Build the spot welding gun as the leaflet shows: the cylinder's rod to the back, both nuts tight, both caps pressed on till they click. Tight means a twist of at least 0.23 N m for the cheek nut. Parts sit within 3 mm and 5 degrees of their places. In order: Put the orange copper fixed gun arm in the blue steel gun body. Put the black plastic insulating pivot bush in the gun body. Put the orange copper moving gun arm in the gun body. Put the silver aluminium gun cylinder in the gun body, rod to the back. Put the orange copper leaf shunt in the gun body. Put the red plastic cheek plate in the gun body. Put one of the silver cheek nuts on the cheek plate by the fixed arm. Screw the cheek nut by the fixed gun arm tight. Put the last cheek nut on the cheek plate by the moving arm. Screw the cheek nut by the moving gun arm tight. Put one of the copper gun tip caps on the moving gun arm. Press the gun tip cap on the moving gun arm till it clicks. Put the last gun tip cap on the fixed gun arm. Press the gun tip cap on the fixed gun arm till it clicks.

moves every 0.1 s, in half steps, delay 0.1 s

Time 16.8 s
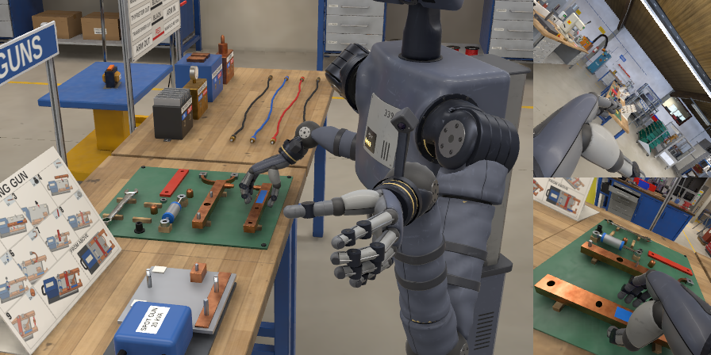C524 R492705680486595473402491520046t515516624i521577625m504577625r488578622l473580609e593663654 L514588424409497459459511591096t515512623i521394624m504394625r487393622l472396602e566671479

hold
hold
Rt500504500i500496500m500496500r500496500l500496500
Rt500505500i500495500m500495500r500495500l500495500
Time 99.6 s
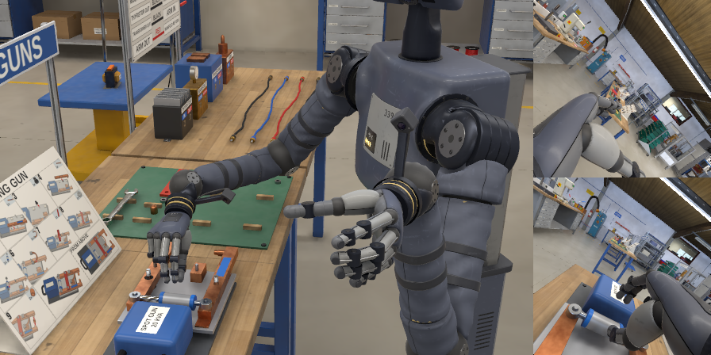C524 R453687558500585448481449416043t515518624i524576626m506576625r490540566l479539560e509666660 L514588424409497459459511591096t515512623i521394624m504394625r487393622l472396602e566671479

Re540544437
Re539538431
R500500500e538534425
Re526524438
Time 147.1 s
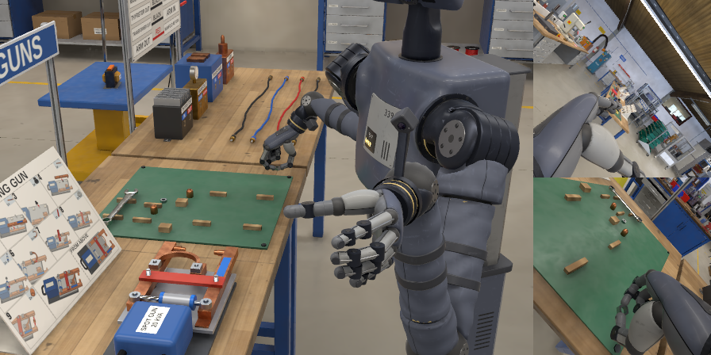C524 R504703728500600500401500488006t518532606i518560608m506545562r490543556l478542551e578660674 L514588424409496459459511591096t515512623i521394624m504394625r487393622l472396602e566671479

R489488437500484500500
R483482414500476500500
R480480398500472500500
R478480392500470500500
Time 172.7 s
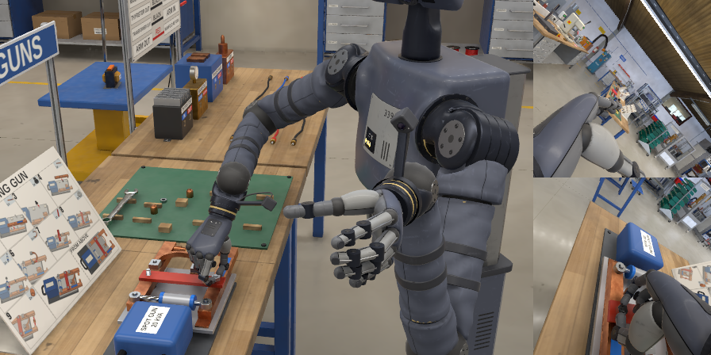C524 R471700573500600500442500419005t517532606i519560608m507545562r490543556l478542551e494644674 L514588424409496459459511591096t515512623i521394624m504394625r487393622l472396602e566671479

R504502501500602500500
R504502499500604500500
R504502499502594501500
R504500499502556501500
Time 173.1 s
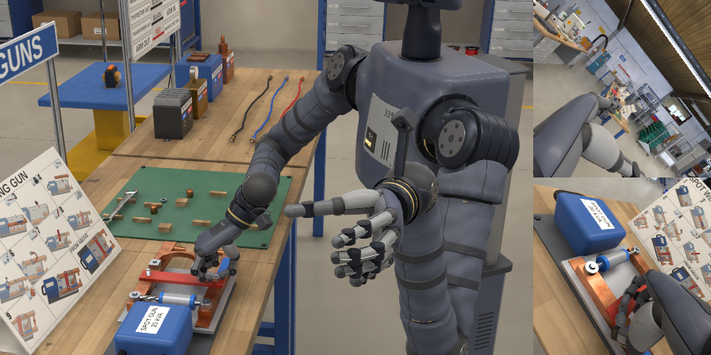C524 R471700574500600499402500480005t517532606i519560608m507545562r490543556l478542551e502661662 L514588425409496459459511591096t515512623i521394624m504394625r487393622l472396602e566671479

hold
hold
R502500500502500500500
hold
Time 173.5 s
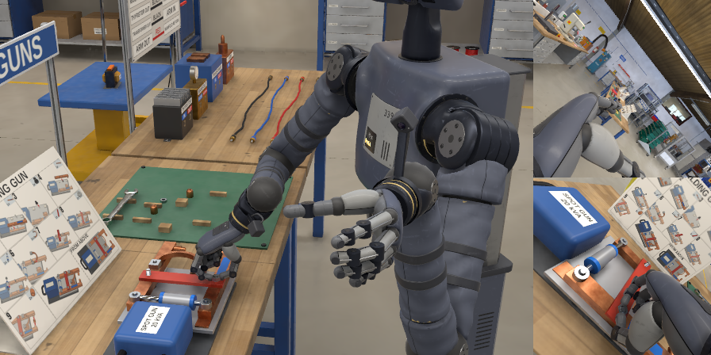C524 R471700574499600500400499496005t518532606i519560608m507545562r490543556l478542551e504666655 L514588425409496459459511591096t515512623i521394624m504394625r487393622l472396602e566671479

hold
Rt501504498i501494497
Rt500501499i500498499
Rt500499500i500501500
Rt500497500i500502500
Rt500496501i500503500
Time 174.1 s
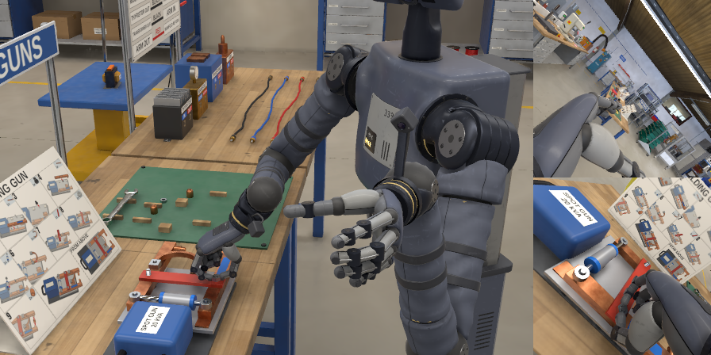C524 R471700574500600500400500496007t518532606i519561609m507545562r490543556l478542551e504666654 L514588424409496459459511591096t515512623i521394624m504394625r487393622l472396602e566671479

Rt500495501i500505500m500500501
Rt500496500i499507499m500499505r500499502l500499501
Ri499505499m500498507r500498506l501498505
R500500500i499502499m499499509r500498504l500498504
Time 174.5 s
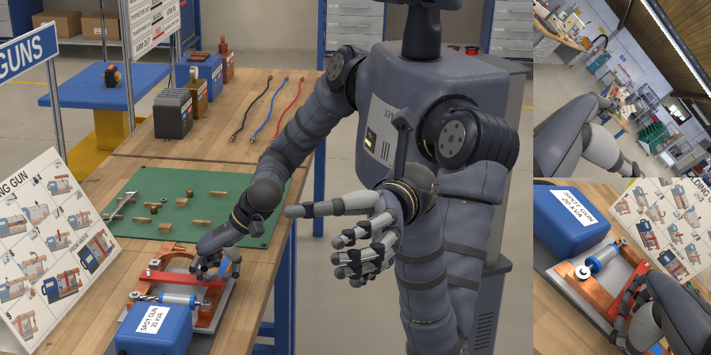C524 R471700574500600500400500496015t518526607i518567608m507544565r490543557l478541551e504666654 L514588424409496459459511591096t515512623i521394624m504394625r487393622l472396602e566671479

Rr500498506l501498504
R500500500500490500500m500501504r500499505l501498503
R498500499500454500500m500500502r500499505l501499503e483462547
R498500499500416500500r500500502
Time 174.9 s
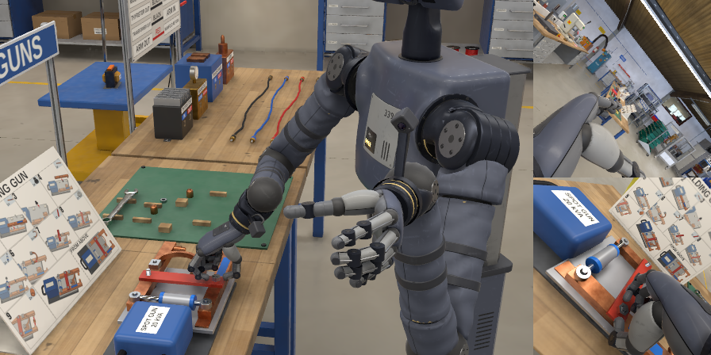C524 R471700573500600500400500493015t518526606i518568607m506544573r490540563l479538556e504666655 L514588424409497459459511591096t515512623i521394624m504394625r487393622l472396602e566671479

R498500500500400498500m500500501r500500501
R500500500498398499500r500500501l500501501
R500498500498400499500
R500498498498402499500
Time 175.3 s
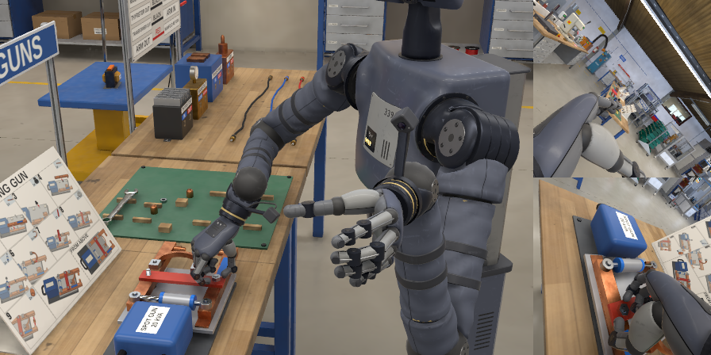C524 R471700573500600501433501425016t518526606i517568607m506544574r490540566l479539559e496647672 L514588425409496459459511591096t515512623i521394624m504394625r487393622l472396602e566671479

R500498498498408499500l500500501e451426512
R500498498498412499500e441420494
R496498499498416499500e441428479
R496498499498420500500
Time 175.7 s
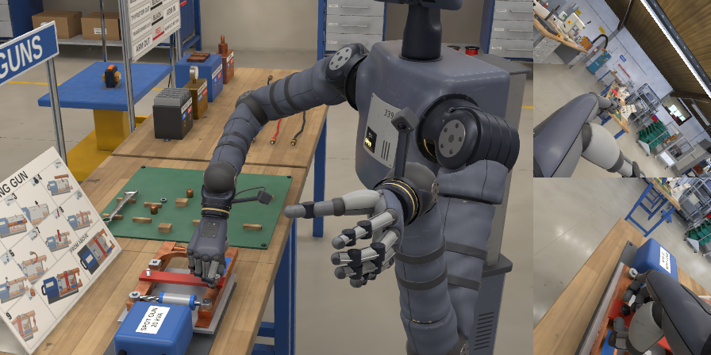C524 R472700573500600501487501401016t518526606i517568607m506544574r490540566l479539560e488635673 L514588424409496459459511591096t515512623i521394624m504394625r487393622l472396602e566671479

R500498498498420499500
R501500498500412498500
R501498498500402500500
R501498498500398500500e462504421
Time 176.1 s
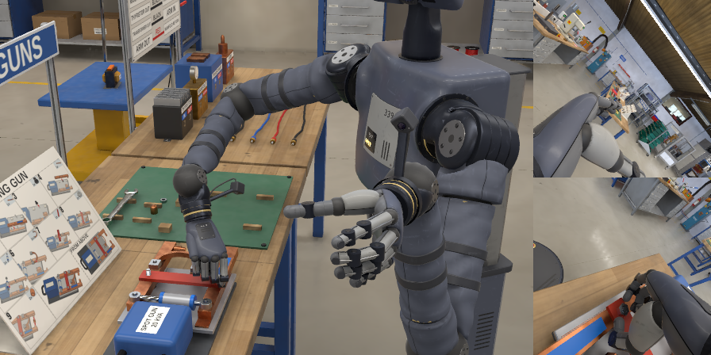C524 R471700573499600500555500417016t518526606i517568607m506544574r490540566l479539560e478632661 L514588425409496459459511591096t515512623i521394624m504394625r487393622l472396602e566671479

R501498498500398498500
R502500500502396500500
R504500499502396500500e471492406
R502500500502398501500
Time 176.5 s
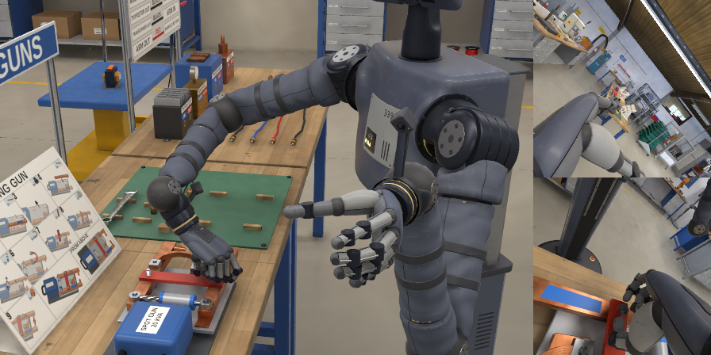C524 R472700572500600499595499469016t518526606i517568607m506544574r490540566l479539560e473632648 L514588424409497459459511591096t515512623i521394624m504394625r487393622l472396602e566671479

R500500502502398501500e480480416
R500500502502398501500
R500500502502398501500t500504500i500496500
R500500502502398501500t500505500i500495500e494482442
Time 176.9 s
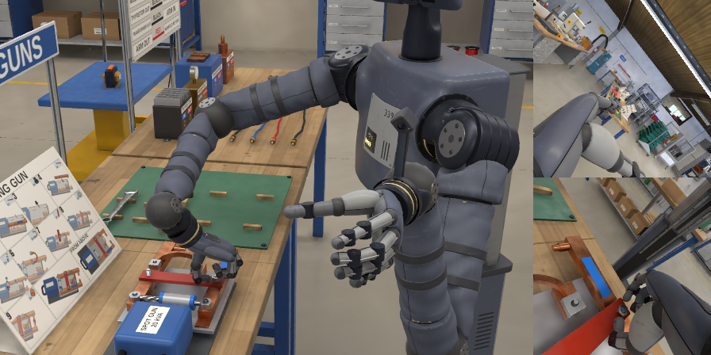C524 R472700572501600499590500543016t518526606i517568607m506544574r490540566l479539560e468629630 L514588424409497459459511591096t515512623i521394624m504394625r487393622l472396602e566671479

R500500502500404502500e489460445
R500500502500440502500i501495500
R499500502502478501500i501495500
Rt500501500
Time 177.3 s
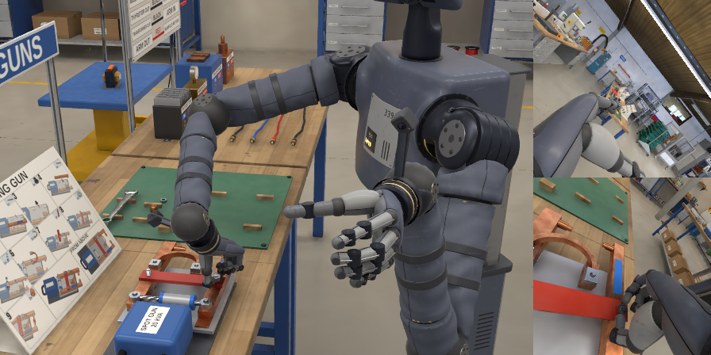C524 R472700573500600500547500588008t518531607i518563608m506544574r490540566l479539560e467623620 L514588424409496459459510591096t515512623i521394624m504394625r487393622l472396602e566671479

R498500500500500500500t500497500i500495500
Rt500501499i500498499r500500499
Rt501504497i501496497m500500497r500500497l501501498
Rt501508497i502494496
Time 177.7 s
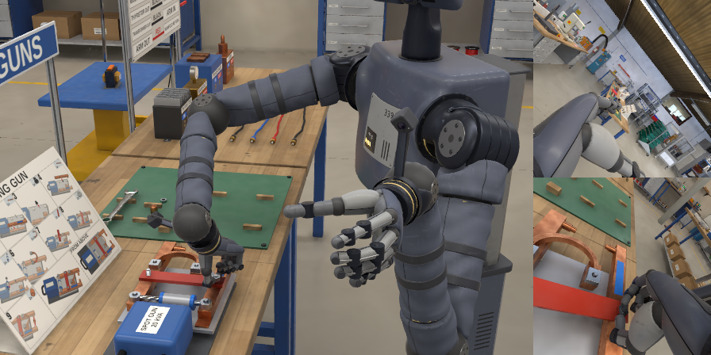C524 R472700573500600500545500589008t517529606i518560608m506544574r490540566l479539560e467623620 L514588424409496459459511591096t515512623i521394624m504394625r487393622l472396602e566671479

R500500498500508500500i501494496m500500497r500500497l501500497
R500498500500542500500t500506498i501491497m500500497r500500497l500500497e499502515
R500500500500580500500i501491496m500500497r500500497
R500500498500598500500t500506497m500500497r500500497l500500498
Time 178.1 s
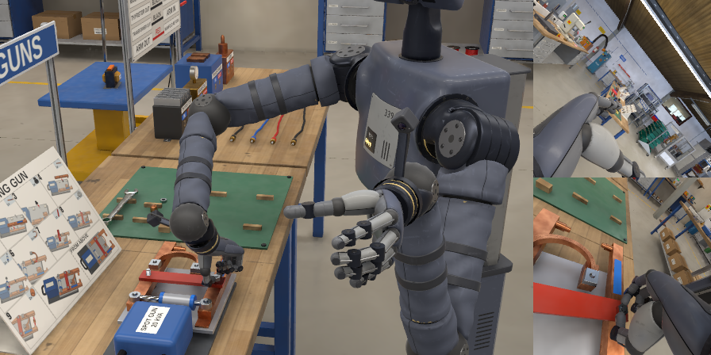C524 R472700573500600500563500577005t518532606i518560608m506544570r490540562l479539556e467624623 L514588424409496459459511591096t515512623i521394624m504394625r487393622l472396602e566671479

R498500499500602500500m500500497r500500497l500501498e506516560
R498500500500602500500
R498500500498602500500i501492496m500500497r500501497l500501498
R498500500498600500500
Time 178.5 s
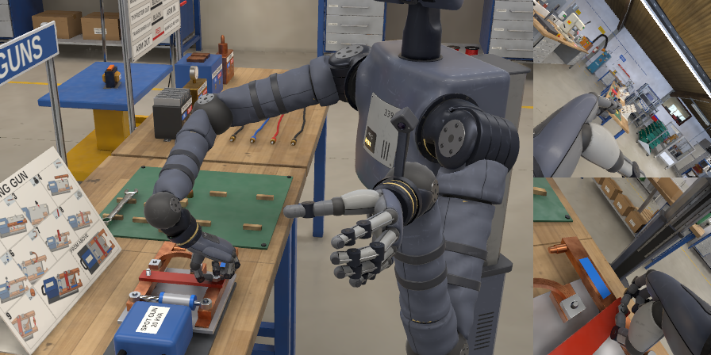C524 R472700572500600501599500512005t518532606i518560608m506544566r490540559l479540554e469628638 L514588424409496459459511591096t515512623i521394624m504394625r487393622l472396602e566671479

R498500500498600500500m500500497l500501498
R498500500500602500500e525498589
R499500502500602500500m500501498r499501499
R499500502500602502500
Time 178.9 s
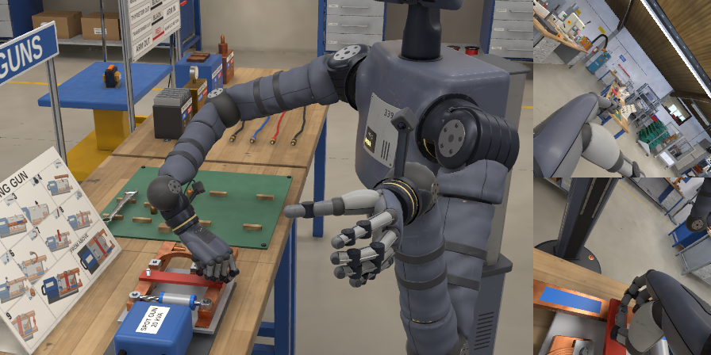C524 R471700572500600500585500448005t518532606i518560608m506544564r490541557l478541552e473628652 L514588425409496459459511591096t515512623i521394624m504394625r487393622l472396602e566671479

R499500502499600502500
R500500502499590502500r500502499l500500499
R500500502498580500500
R502500501498574500500e532516538
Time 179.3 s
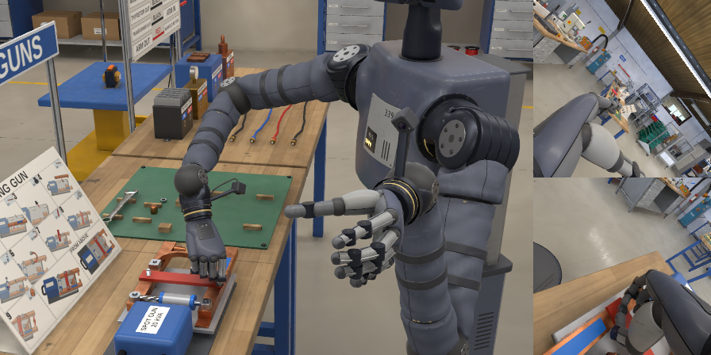C524 R471700573500600500522501402005t518532606i518560608m506545562r490542556l478542551e481626669 L514588424409496459459511591096t515512623i521394624m504394625r487393622l472396602e566671479

R504500501500574500500e547554532
R504500501500578500500e559580523
R502500501500584500500e562588508
R502500501500592502500
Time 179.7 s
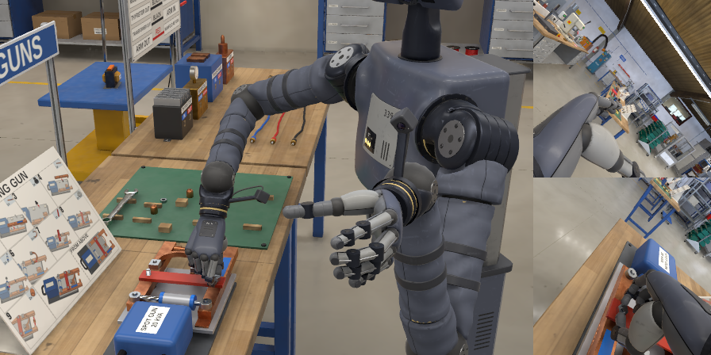C524 R471700573501600500465500406005t518532606i518560608m506545562r490543556l478542551e492640674 L514588424409497459459511591096t515512623i521394624m504394625r487393622l472396602e566671479

R502500501500598502500
R502500501500602502500
R502500500502602501500
R502500500502602500500
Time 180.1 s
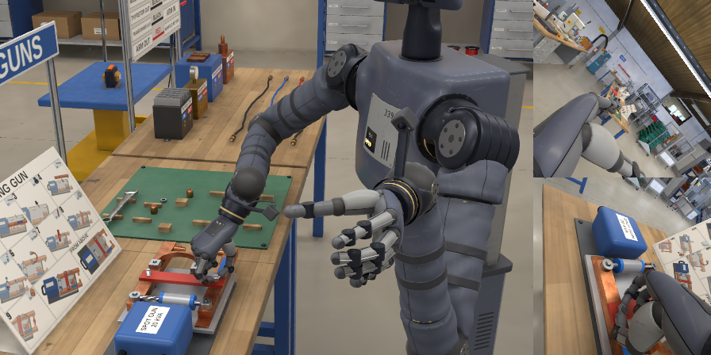C524 R471700573500600499411500453005t518532606i518560608m506545562r490543556l478542551e500657664 L514588424409497459459511591096t515512623i521394624m504394625r487393622l472396602e566671479

R502500500502576500500
R502498500502536501500
Rt500506497i502491495e497502488
hold
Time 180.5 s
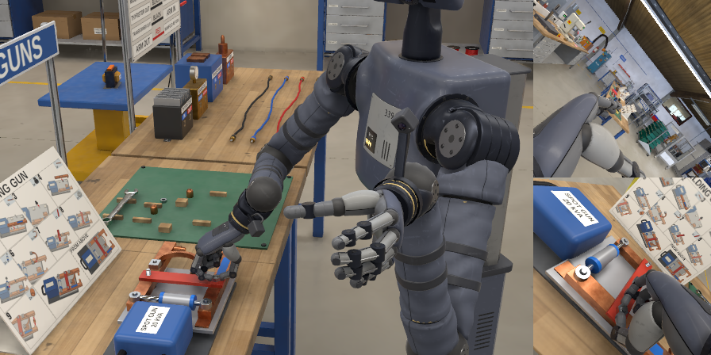C524 R471700574500600500400500496005t518532606i518560609m506545562r490543556l478542551e503665655 L514588424409497459459510591096t515512623i521394624m504394625r487393622l472396602e566671479

hold
hold
hold
hold
hold
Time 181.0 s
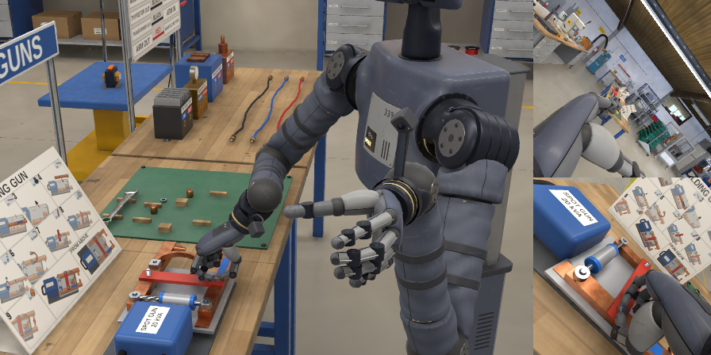C524 R471700574500600500400500496006t518532606i518560609m506545562r490543556l478542551e502664655 L514588424409497459459511591096t515512623i521394624m504394625r487393622l472396602e566671479

hold
Rt500504498i501493496
Rt500501499i500498499
Rt500499500i500501500
Rt500497500i500502500
Rt500496501i500504500
Rt500495500i500505499m500500501
Ri499506499m500499505r500499502l500499501
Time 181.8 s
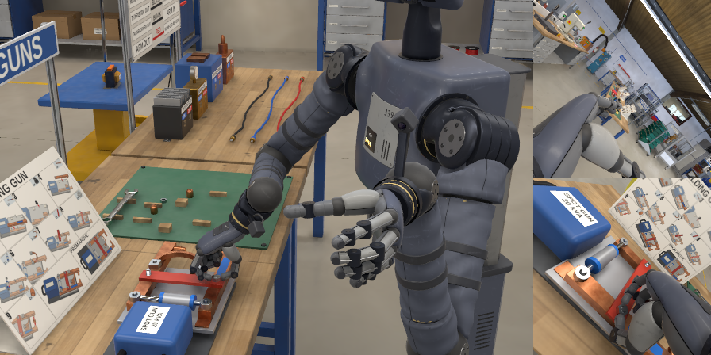C524 R471700573500600500400500496012t518528607i518564608m506545563r490543556l478542551e502664655 L514588424409496459459511591096t515512623i521394624m504394625r487393622l472396602e566671479

Rm500498507r500498506l501498505
Rt499499500m500498508r500498504l501499504
Rm500500506r500498507l501499506
R500500500500490500500m500501505
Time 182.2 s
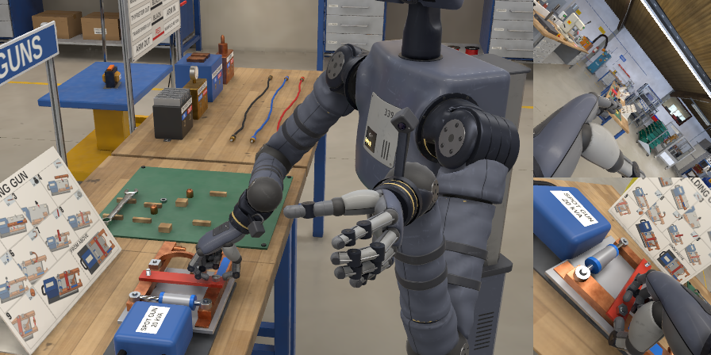C524 R471700573500600500400500496015t517526607i517568608m506543571r490541561l479540555e502664655 L514588424409496459459511591096t515512623i521394624m504394625r487393622l472396602e566671479

R500500498500454500500r500499505l500499504
R500500498500418500500r500500502l500500502
R500498500500402498500
R500500502500398498500r500500501e467416570
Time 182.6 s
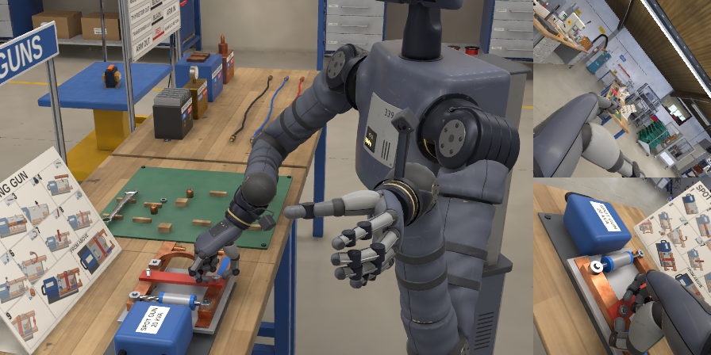C524 R471700573500600501415500448016t517526607i517568608m506544574r490540566l478539559e499655667 L514588424409496459459511591096t515512623i521394624m504394625r487393622l472396602e566671479

R498500500498400499500
R500498498498402499500
R500498498498408499500e460432512
R500498498498416499500e447424494
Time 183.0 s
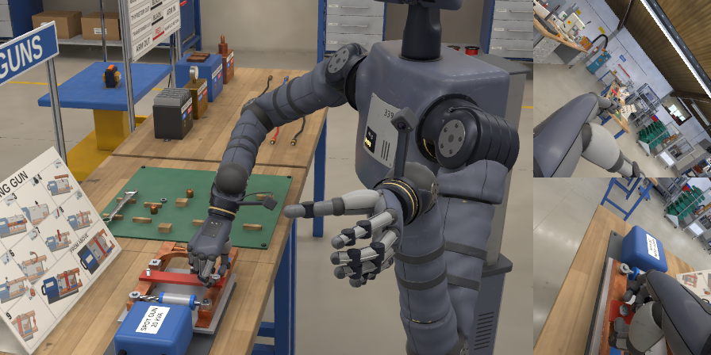C524 R471700573500600501463501407016t517526607i517568608m506544574r490540566l478539559e493642673 L514588424409496459459511591096t515512623i521394624m504394625r487393622l472396602e566671479

R500498498498420499500e441424477
R496498501500422500500e451446469
R498500500500420498500
R501500498500412498500
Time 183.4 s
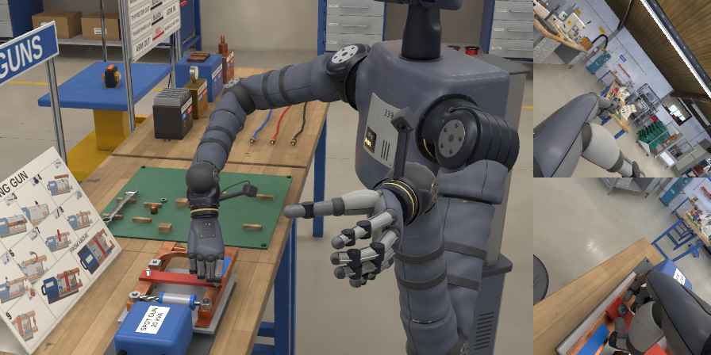C524 R471700573500600501529501404016t517526607i517568608m506544574r490540566l478539559e481628668 L514588424409497459459511591096t515512623i521394624m504394625r487393622l472396602e566671479

R501498498500404498500
R501498498500400498500e465506424
R501500498500398500500
R502500500500398500500
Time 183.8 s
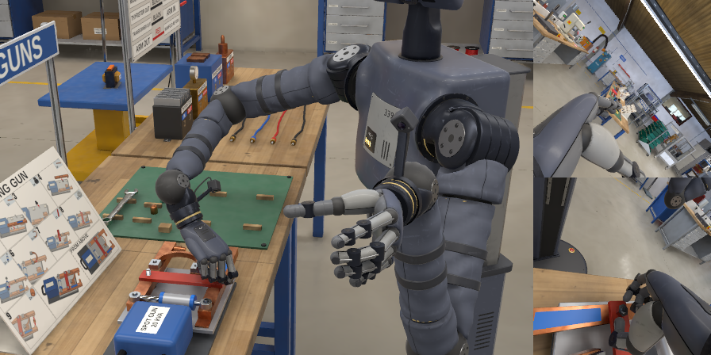C524 R471700572500600499586500449016t517526607i517568608m506544574r490540566l478539559e474630653 L514588424409497459459511591096t515512623i521394624m504394625r487393622l472396602e566671479

R504500501502398500500e472494410
R502500501502398500500
R500500500502398501500
R502500501502398501500
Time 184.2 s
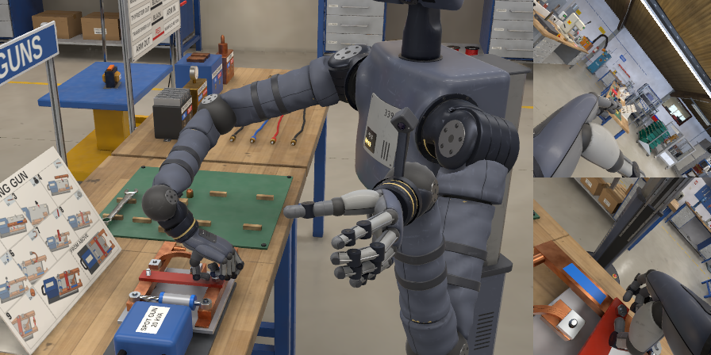C524 R472700572501600499598499522016t517526607i517568608m506544574r490540566l478539559e469629635 L514588424409497459459511591096t515512623i521394624m504394625r487393622l472396602e566671479

R500500502500398502500t501503500i501497500e490482432
R500500502500398502500t501505500i501495500
R500500502502402501500e494474448
R500500502502436501500i500495500
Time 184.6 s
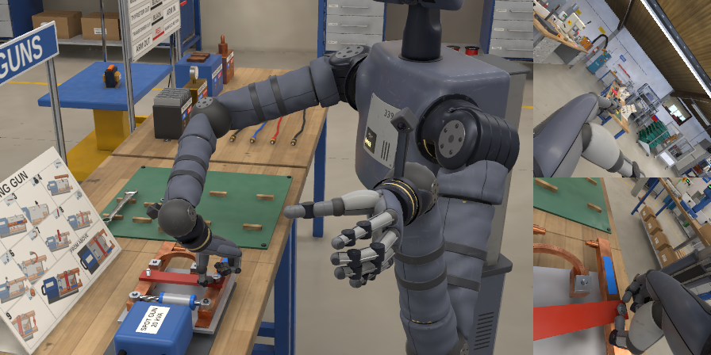C524 R472699572501600499564500577011t518529607i518565608m506544574r490540566l478539559e468626625 L514588424409497459459511591096t515512623i521394624m504394625r487393622l472396602e566671479

Ri500495500
R499500502500496502500t500501500i500495500
Rt500502500i501495500
R500500500t500501500i500499500
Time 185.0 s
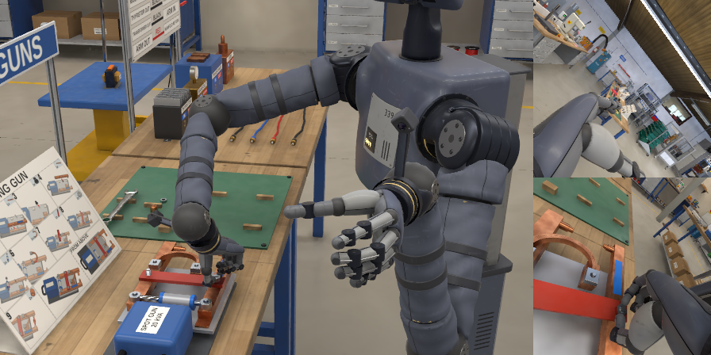C524 R472699573500600500547500588007t518531607i518560608m506544574r490540566l478539559e467624621 L514588424409496459459511591096t515512623i521394624m504394625r487393622l472396602e566671479

Rt500502498i500497498m500500499r500500499
Rt501505497i501495497m500500497r500500497l501500498
R500502500500506500500t501507496i502492495e498492500
R500500500500538500500m500500497r500500497l501500497e498494507
R498500499500576500500t500507497i501491496m500500497r500500497
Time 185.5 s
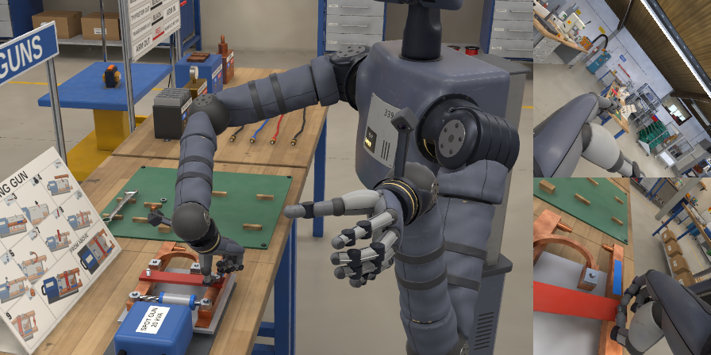C524 R472699573500600500557500582005t518532606i519560608m506544571r490540563l479539557e467623621 L514588424409496459459511591096t515512623i521394624m504394625r487393622l472396602e566671479

R498500499500596498500m500500497r500500497l500500498e503514549
R498500500498602499500m500500497r500500497l500500498
R498502500500602500500m500500497r500500497l500500498
R498502500500602500500
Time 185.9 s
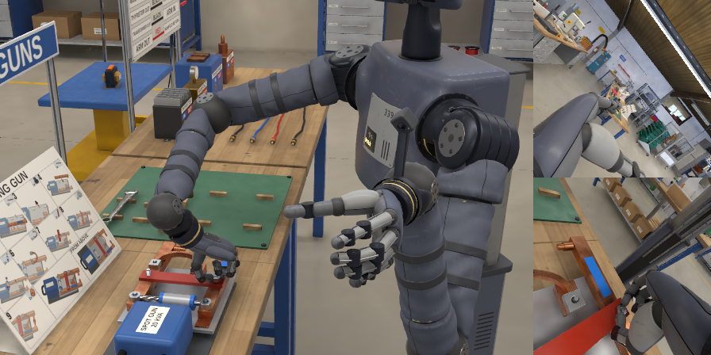C524 R472699572500600500595500531005t517532606i518560608m507544568r490540560l479539555e467625630 L514588424409496459459511591096t515512623i521394624m504394625r487393622l472396602e566671479

R498502500500602500500t501507497m500500497r500501497l500501498
R500502500500600500500
R500502502498600500500e526500590
R500502502498602500500i502491495m500501498r500501499l500501498
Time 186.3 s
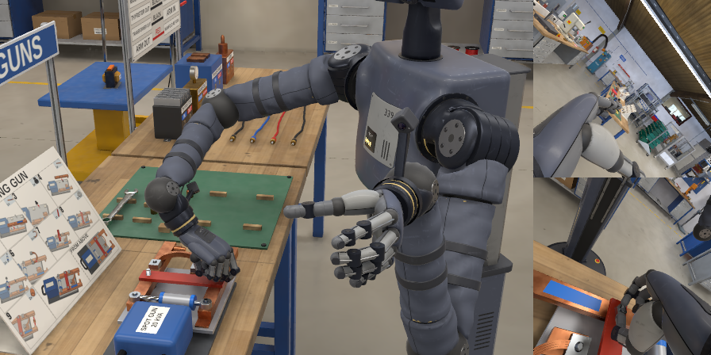C524 R471699572500600500590500457005t517532606i518560608m507544565r490540557l479540553e471628647 L514588424409496459459511591096t515512623i521394624m504394625r487393622l472396602e566671479

R500502502500602500500
R500502502500600500500
R501502504498592500500r499501499e526482557
R503502503498580500500e525494545
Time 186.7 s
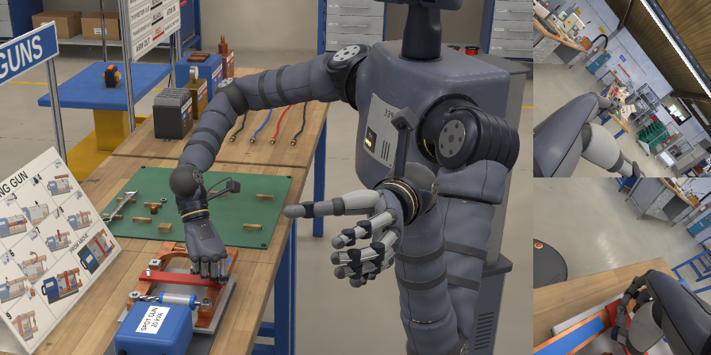C524 R471699572500600500529500404005t517532606i518560608m507545563r490541557l478541551e479625667 L514588424409496459459511591096t515512623i521394624m504394625r487393622l472396602e566671479

R504502501500574500500e536528539
R504502501500576500500e551560533
R506502501500578500500e559578525
R504502501500582502500e558582511
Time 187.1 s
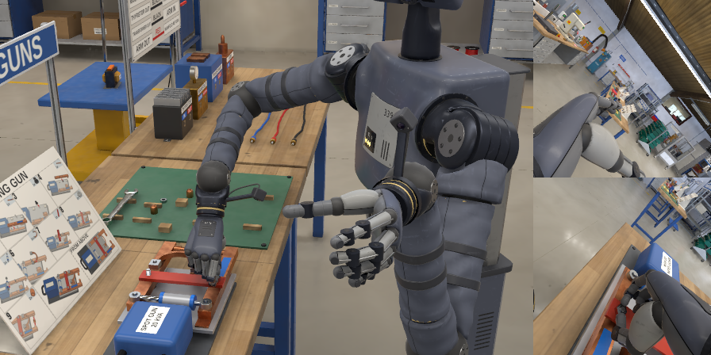C524 R471699573501600500473500404005t517532606i518560608m507545563r490542556l478541551e489635674 L514588425409496459459511591096t515512623i521394624m504394625r487393622l472396602e566671479

R504502501500590502500
R504502501500598502500
R504500501500600502500
R504500499500602502500
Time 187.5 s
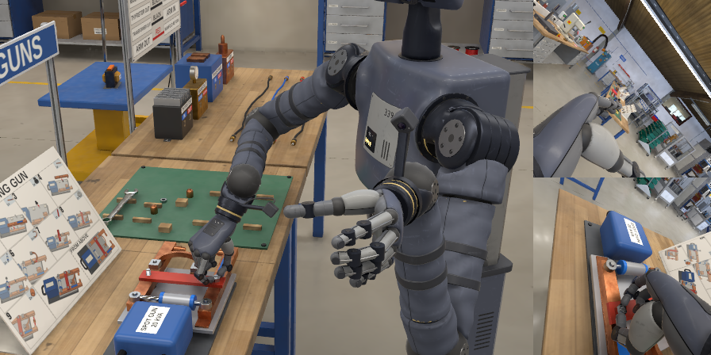C524 R471699574501600500417500444005t517532606i518560608m507545563r490542556l478541551e497652669 L514588424409497459459511591096t515512623i521394624m504394625r487393622l472396602e566671479

R504500499500602502500e524580412
R506500499500580502500
R503500497502540501500
hold
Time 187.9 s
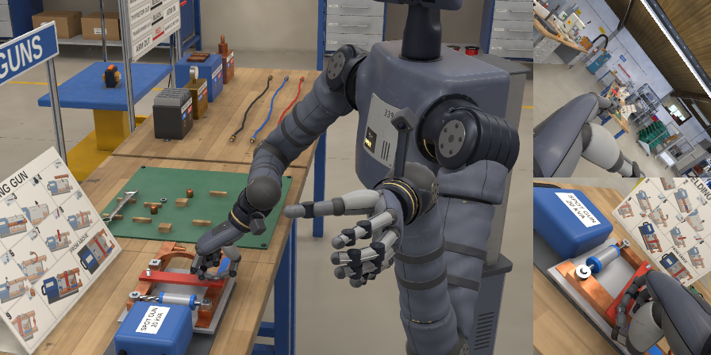C524 R471700574500600499400500495005t517533606i518560608m507545563r490542556l478541551e501663657 L514588424409497459459511591096t515512623i521394624m504394625r487393622l472396602e566671479

hold
hold
Rt501503499i500495498
Rt499500500i500499500
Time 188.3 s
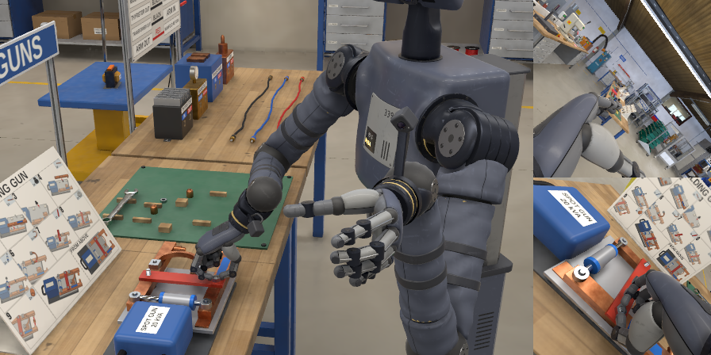C524 R471700574500600500400500496005t517532606i518560608m507545563r490542556l478541551e501664655 L514588425409496459459511591096t515512623i521394624m504394625r487393622l472396602e566671479

Rt500498500i500502500
Rt500497500i500503500
R502500500t500496500i500504500
Rt500494500i499507499m500499503r500499502l500499501
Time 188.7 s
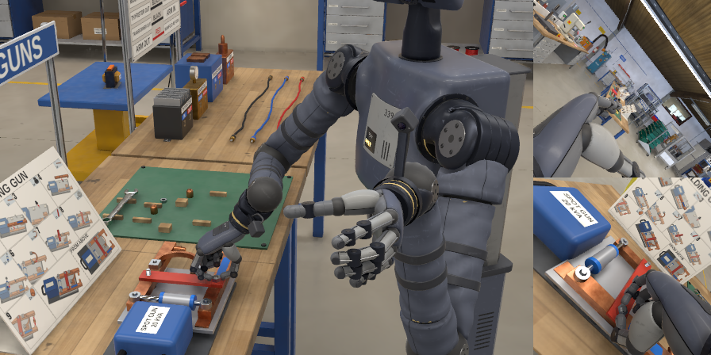C524 R471699573500600500400500496010t517530606i518563609m507545563r490542556l478541551e501664655 L514588424409497459459511591096t515512623i521394624m504394625r487393622l472396602e566671479

Rt500496500i499505499m500499506r501497503l501498505
Rr500499506l500499504
Rm500500506l500499503
Rm500500506r500500503l500500502
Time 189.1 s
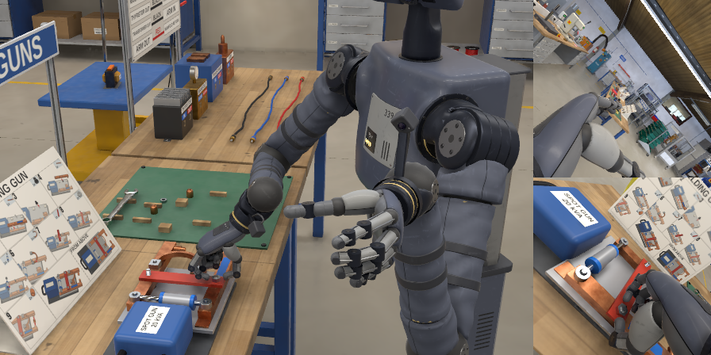C524 R471699573500600500400500496016t517526606i517568608m507544569r490540561l478540555e501664655 L514588424409496459459511591096t515512623i521394624m504394625r487393622l472396602e566671479

R498500500500478500500r500500502
R498500499500436500500r500500502l501500502
R498500500500406500500r500500502e475428582
R498500500500398498500r500500502l500500502
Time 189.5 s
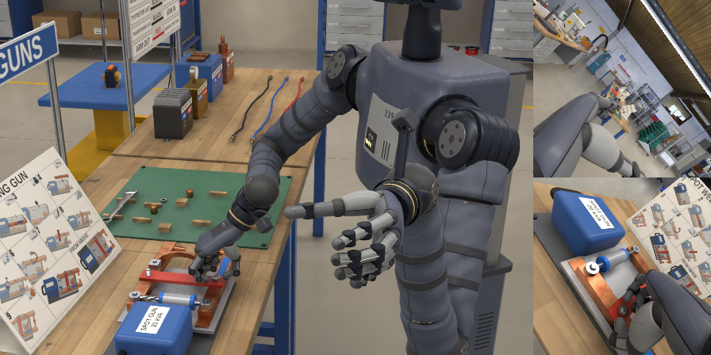C524 R471700573499600501410500457016t517526606i517568608m507544574r490540564l479539557e498656665 L514588424409496459459511591096t515512623i521394624m504394625r487393622l472396602e566671479

R498498500498398499500r500500502l500500502
R500498498498402499500
R500498498498408499500
R500498498498414499500e456430504
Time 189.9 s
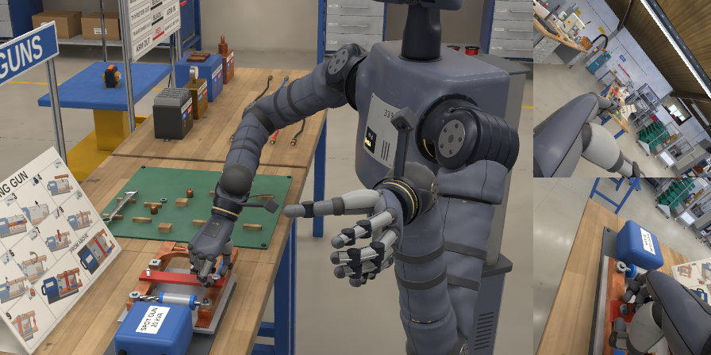C524 R472700573500600501454501411016t517526606i517568608m507544574r490540566l478539559e494644673 L514588424409496459459511591096t515512623i521394624m504394625r487393622l472396602e566671479

R498496499498420499500e448428490
R496498499498424500500e451440477
R496498499498426500500
R498498499500424498500
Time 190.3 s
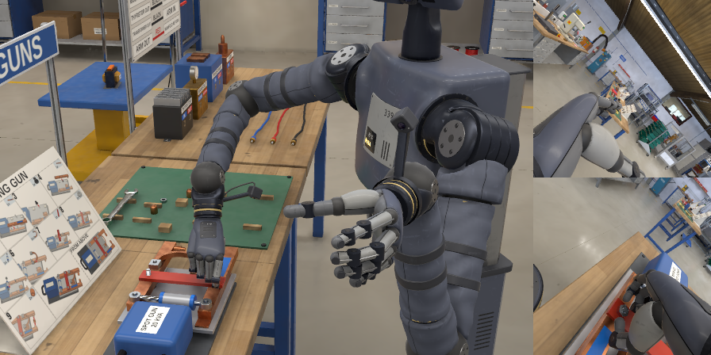C524 R471700573499600501511501401016t517526606i517568608m507544574r490540566l478539559e484630671 L514588424409497459459511591096t515512623i521394624m504394625r487393622l472396602e566671479

R501498498500414498500
R501498498498402500500
R501500498500396500500
R501498498500396500500e464502412
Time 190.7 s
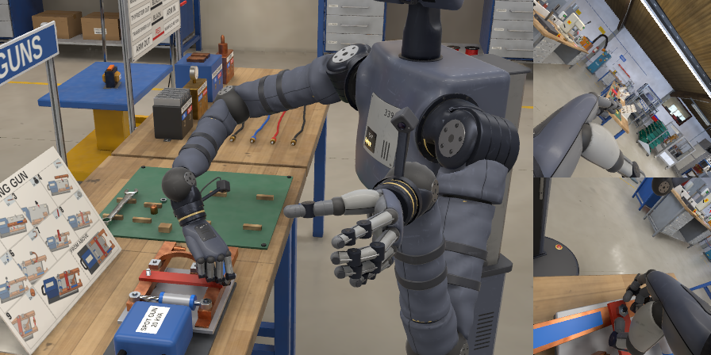C524 R471700573500600500577500436016t517526606i517568608m507544574r490540566l478539559e476631657 L514588425409497459459511591096t515512623i521394624m504394625r487393622l472396602e566671479

R501498498502396500500
R502500500502396500500
R502500501502396500500e478492411
R500500502502398501500
